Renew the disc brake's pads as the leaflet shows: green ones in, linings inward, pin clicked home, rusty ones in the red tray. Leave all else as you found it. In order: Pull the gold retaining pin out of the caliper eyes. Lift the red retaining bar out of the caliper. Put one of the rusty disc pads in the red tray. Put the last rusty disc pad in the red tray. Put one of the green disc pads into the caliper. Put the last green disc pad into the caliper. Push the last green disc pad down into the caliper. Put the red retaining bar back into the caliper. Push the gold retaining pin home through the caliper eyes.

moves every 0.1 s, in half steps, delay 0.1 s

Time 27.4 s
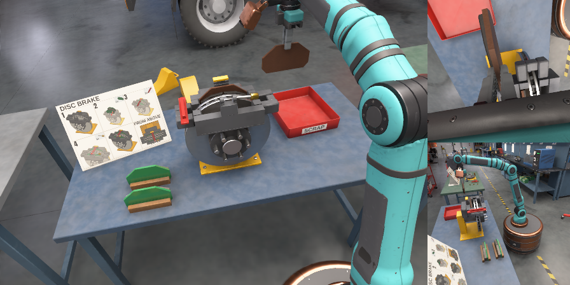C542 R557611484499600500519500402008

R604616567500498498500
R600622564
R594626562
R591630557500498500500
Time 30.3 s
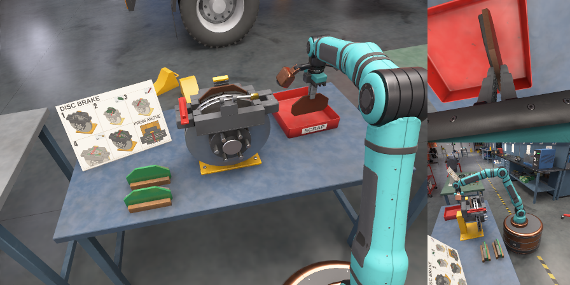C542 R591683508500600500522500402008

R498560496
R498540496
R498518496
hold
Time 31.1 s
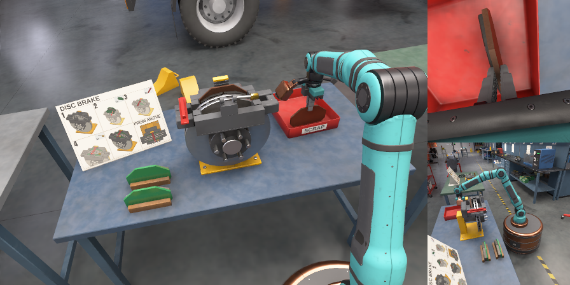C542 R591695508500600500522500402009

hold
R498500498
R498478498
R494442495
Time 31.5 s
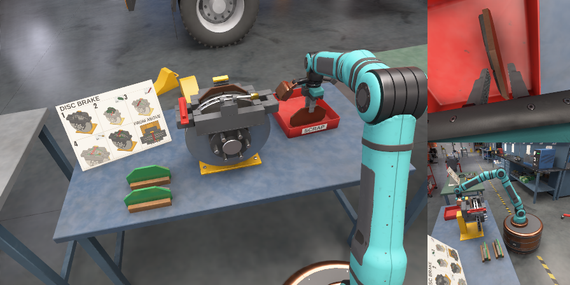C542 R591695508500600500522500402030

R483402488
R462372476500502500500
R437362464500502500490
R416360453
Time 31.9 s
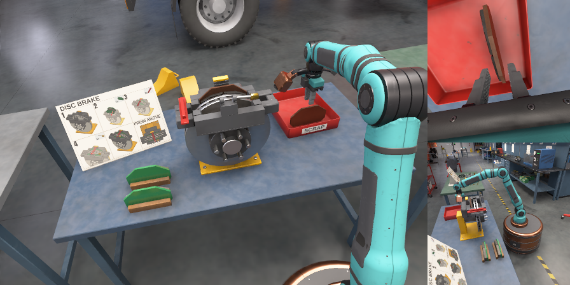C542 R585674504500600500521500402020

R401370446500502500500
R393376441
R386384436500504500500
R382388434
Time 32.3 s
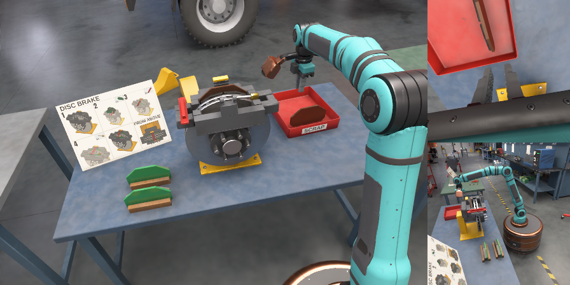C542 R570657496500600500520500402020

R378392432
R376398431500502500500
R374402429
R370406429500504502500
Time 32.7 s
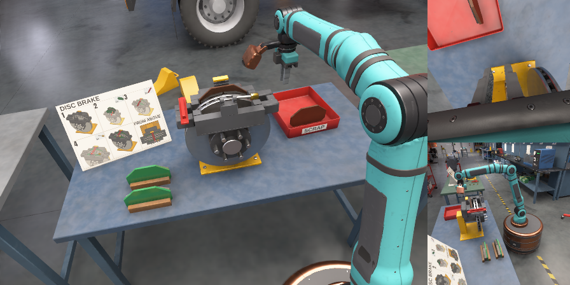C542 R550640485501600501518500402020

R369410427
R367414426
R365420424
R363426424498502500500
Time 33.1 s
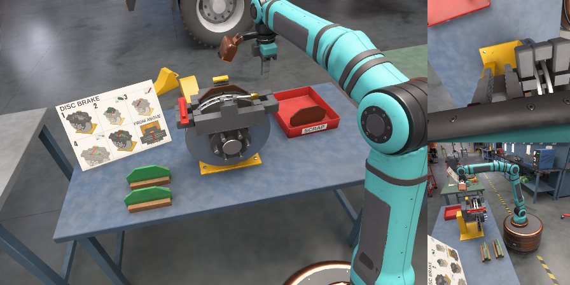C542 R528626473500600501517501401020

R369444427
R380472434500502502500
R411506447
R447538469
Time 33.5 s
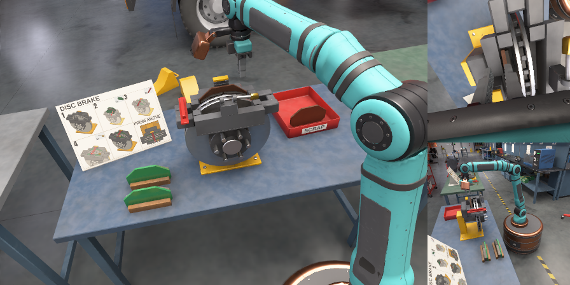C542 R508620462500600501516500401020

R478552482500500502494
R495550487
R499534486
R497520486
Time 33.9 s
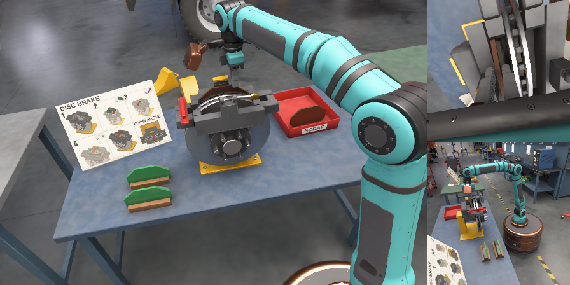C542 R505628460500600500516500401014

R487510489
R469504489
R453500489
R441498490
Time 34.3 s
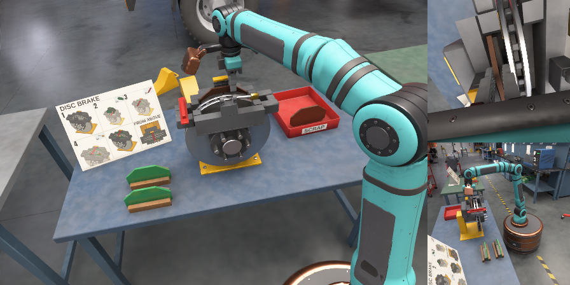C542 R501629458500600501516501401014

R449498491
R467498493
hold
hold
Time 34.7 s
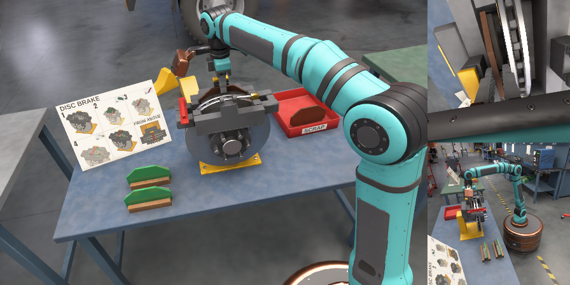C542 R494630457500600501516501401014

R500496498
hold
R502496498500500500486
hold
hold
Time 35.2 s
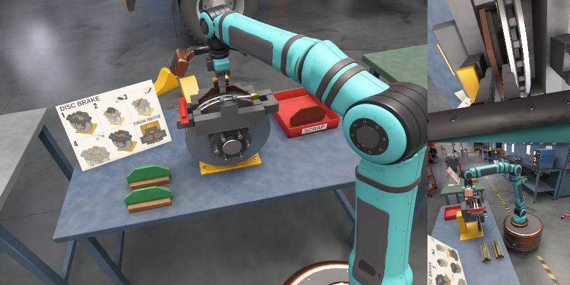C542 R494629457500600501516501401008

hold
R502492496
R502468496498500500500
R502436496
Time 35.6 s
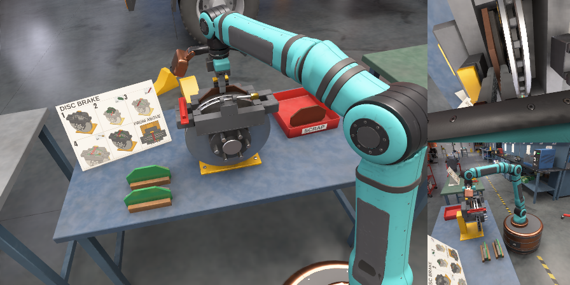C542 R494629457500600500516500401008

R502392498
R502356498
R502342498
R504340500
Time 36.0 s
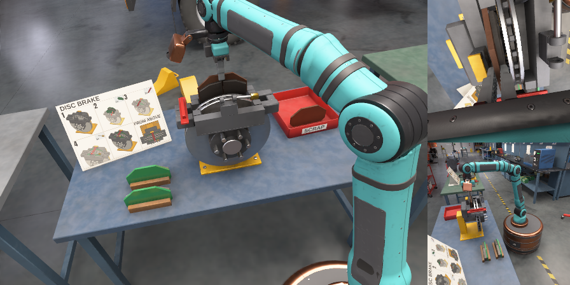C542 R494611457500600500516500401008

R517340510
R534344521
R570378545
R600424568
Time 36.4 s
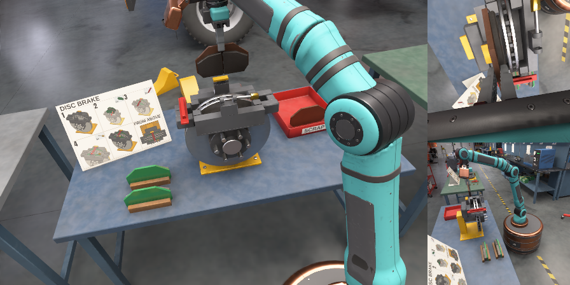C542 R500586462500600500516500401008

R622480585
R630518589500498500500
R628548587
R626566585
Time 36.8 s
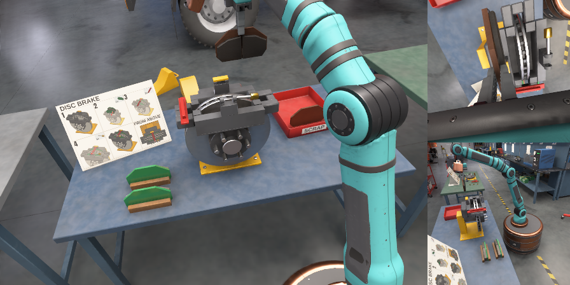C542 R517588475500600500517500401008

R620578582500498500500
R617586580
R613592578500498500500
R611598573
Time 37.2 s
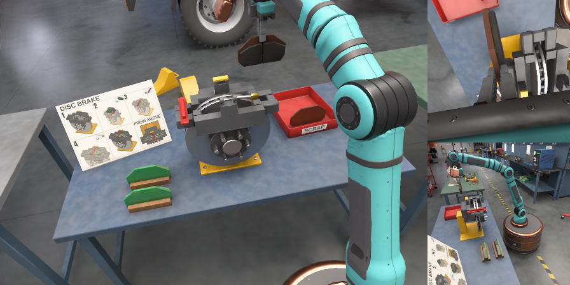C542 R538605490500600500518500402008

R607602571500498500500
R606606569
R602608568
R600612568
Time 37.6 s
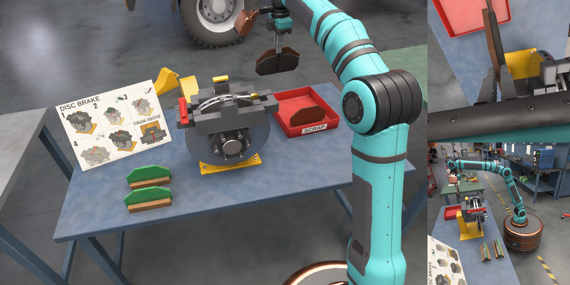C542 R553622500499600500519501402008

R596616566500498498500
R592618563
R591620559
R587624559498498500500
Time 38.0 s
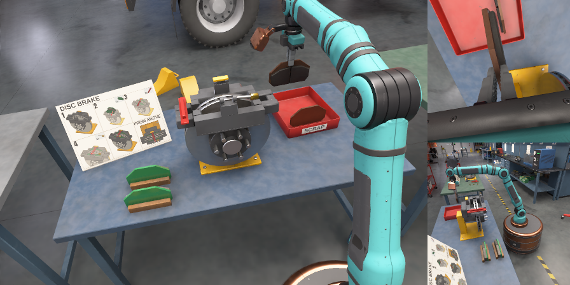C542 R570645513500600501520501402008

R585628557
R581628554
R570618547
R560602540500500500500
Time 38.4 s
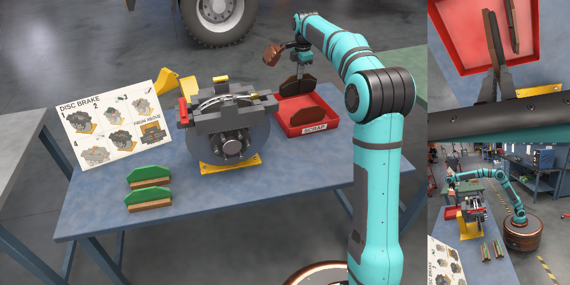C542 R582666522500600500521500402008

R543578528
R530554519
R517526510
hold
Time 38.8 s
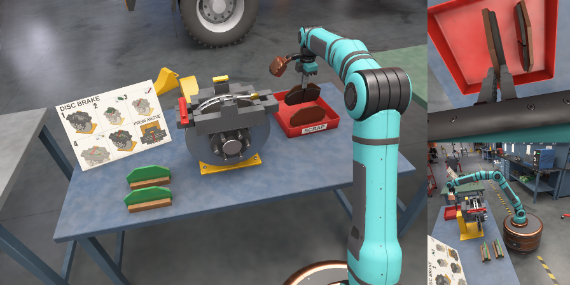C542 R587676525500600500521500402008

hold
hold
hold
R498526498500498500500
R498558498
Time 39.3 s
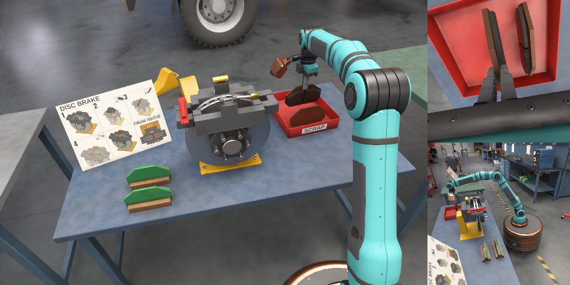C542 R587677525500600500521500402008

R498582498
R500578498
R500558498
R500538496
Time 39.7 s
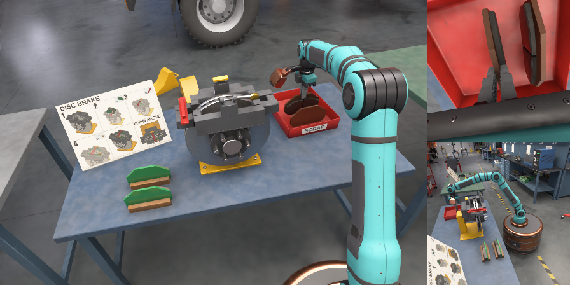C542 R587692526500600500522500402008

R498518498
hold
hold
hold
R498502498500500500522
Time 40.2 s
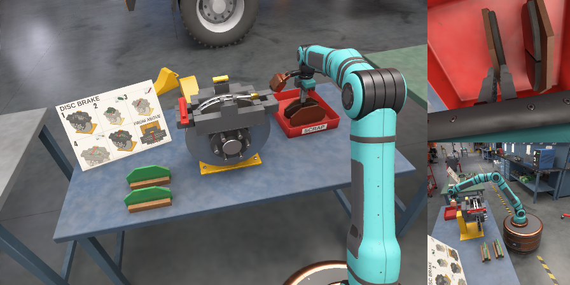C542 R587695526500600500522500402008

hold
hold
R500500498
R498478496
